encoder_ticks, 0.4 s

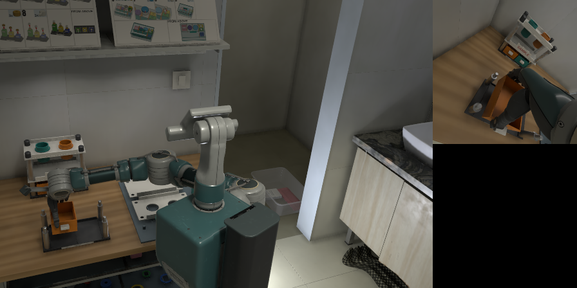R joints 83 -3 -93 61 48 -81 91, 664 131 115, 2 4 -100, 93 -37 0, 96, tips 15 -15 121, 21 110 121, 4 110 124, -12 109 121, -28 103 103. Torso joints 682. Base. Camera -563 638 1092, 61 -64 -47, -70 -71 7
2996,2017,993,2740,2591,1126,3084,96,15,-15,121,21,110,121,4,110,124,-12,109,121,-28,103,103,682,0,0,2048

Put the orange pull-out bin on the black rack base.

2949,2012,969,2712,2558,1191,3118,95,12,-2,123,21,102,124,5,101,125,-12,101,123,-28,103,103,686,0,0,2048
